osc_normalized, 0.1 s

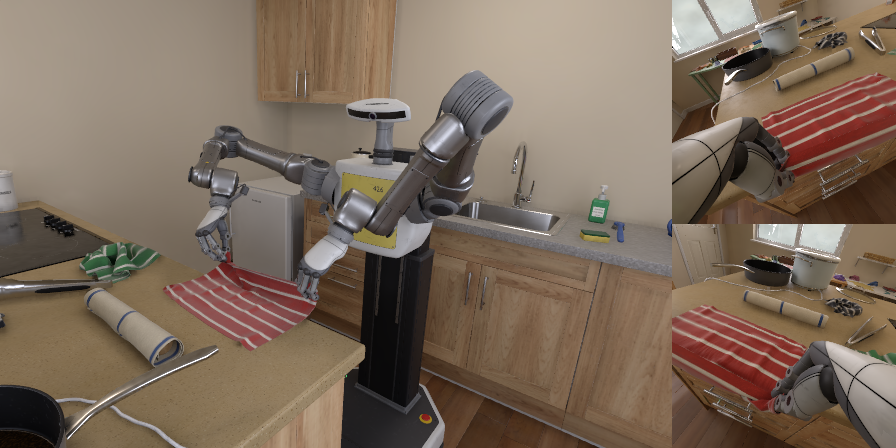R 486 -261 967, -13 34 -93, 99 0 -14, 0, tips 17 42 135, 26 55 136, 7 54 136, -11 51 131. L 484 73 967, -13 -26 -96, -99 0 14, 0, tips 18 -46 132, 25 -60 135, 7 -59 134, -11 -56 132. Base. Camera 1162 657 1400, -77 -58 -28, -61 79 4

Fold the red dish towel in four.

[-0.003, -0.004, 0.000, 0.000, 0.000, 0.000, 0.99, 0.000, 0.000, 0.000, 0.000, 0.000, 0.000, 0.000, 0.000, 0.000, 0.000, 0.000, 0.000, -0.002, -0.004, 0.001, 0.000, 0.000, 0.000, 1.00, 0.000, 0.000, 0.000, 0.000, 0.000, 0.000, 0.000, 0.000, 0.000, 0.000, 0.000, 0.000, 0.000, 0.000, 0.000]
